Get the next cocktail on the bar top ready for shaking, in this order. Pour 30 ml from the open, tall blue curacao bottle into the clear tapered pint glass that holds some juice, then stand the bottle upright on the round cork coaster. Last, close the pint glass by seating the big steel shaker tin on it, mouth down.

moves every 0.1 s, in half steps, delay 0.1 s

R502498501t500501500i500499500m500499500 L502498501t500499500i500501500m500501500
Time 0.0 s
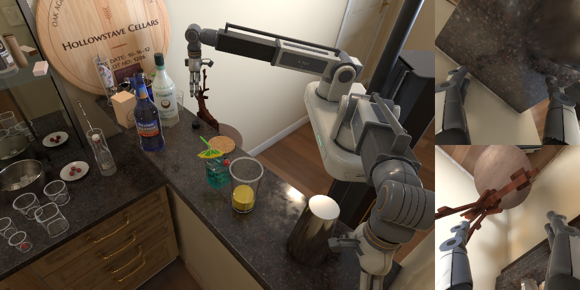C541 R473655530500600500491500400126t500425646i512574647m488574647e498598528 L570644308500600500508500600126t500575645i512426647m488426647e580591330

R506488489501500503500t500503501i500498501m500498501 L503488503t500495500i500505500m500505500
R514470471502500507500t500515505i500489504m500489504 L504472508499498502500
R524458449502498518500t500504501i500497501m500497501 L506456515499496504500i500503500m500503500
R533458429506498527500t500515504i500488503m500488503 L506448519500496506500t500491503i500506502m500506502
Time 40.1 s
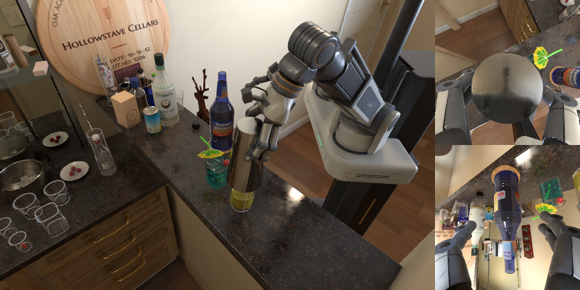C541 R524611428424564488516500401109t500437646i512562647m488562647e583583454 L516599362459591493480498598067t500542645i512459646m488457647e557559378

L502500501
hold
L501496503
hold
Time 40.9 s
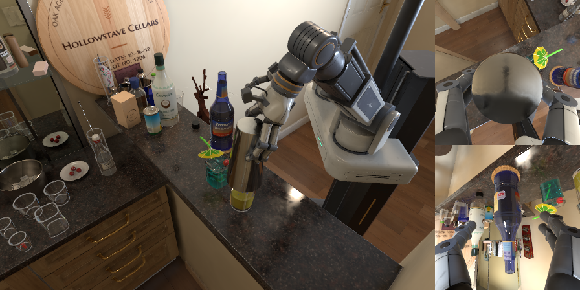C541 R524611428424564488516500401109t500437646i512562647m488562647e583583454 L516599362459591493480498598067t500542645i512459646m488457647e556559379

Lt500501500i500499500m500499500
Lt500502500i500498500m500498500
Lt500502500i500497500m500497500
Lt500503500i500496500m500496500
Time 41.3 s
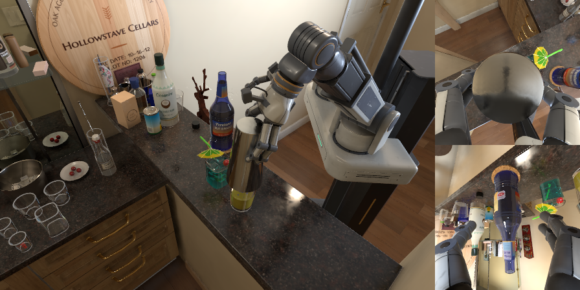C541 R524611428424564488516500401109t500437646i512562647m488562647e583583454 L516599362459591493480498598072t500545645i512457646m488455646e556559378

Lt500511500i500490500m500490500
Lt500521499i500483500m500483500
Lt500520499i500485500m500487500
Lt500510500
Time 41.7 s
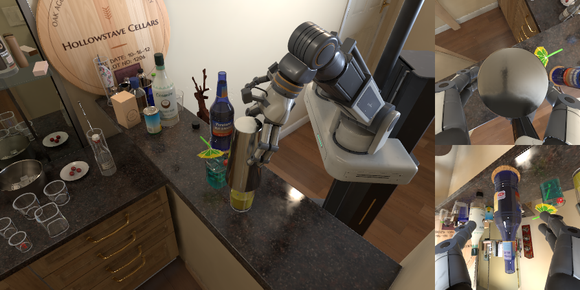C541 R524611428424564488516500401109t500437646i512562647m488562647e583583454 L516599362459591493480498598098t500559645i512445647m488443647e556559378

Lt500501501
Lt500497501m500499500
hold
hold
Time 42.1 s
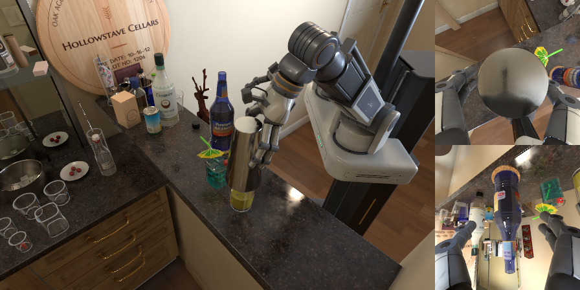C541 R524611428424564488516500401109t500437646i512562647m488562647e583583454 L516599362459591493480498598108t500564646i512439647m488438647e556559378

hold
hold
hold
hold
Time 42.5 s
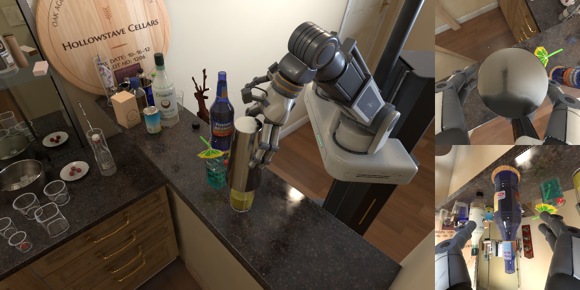C541 R524611428424564488516500401109t500437646i512562647m488562647e583583454 L516599362459591493480498598108t500563646i512439647m488438647e556559378

hold
hold
L503496503
L509484503
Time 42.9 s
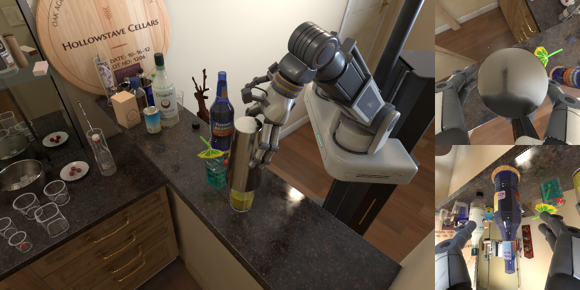C541 R524611428424564488516500401109t500437646i512562647m488562647e583583454 L516599362459591493480498598108t500563646i512439647m488438647e556559378

L520468505
L528452505
L533442507
L533440507
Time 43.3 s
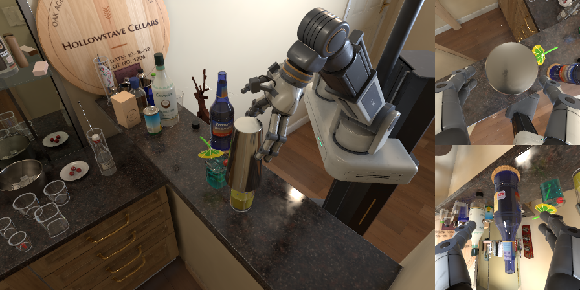C541 R524611428424564488516500401109t500437646i512562647m488562647e583583454 L520592363459591493480498598108t500563646i512439647m488438647e559554379

L532444506
L526452505
L521460505
L513474504
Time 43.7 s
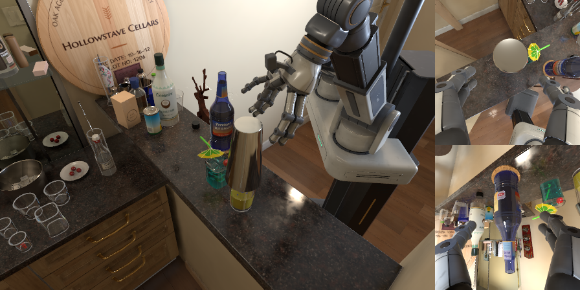C541 R524611428424564488516500401109t500437646i512562647m488562647e583583454 L526581364459591493480498598108t500563646i512439647m488438647e564545379

hold
hold
hold
L502498501
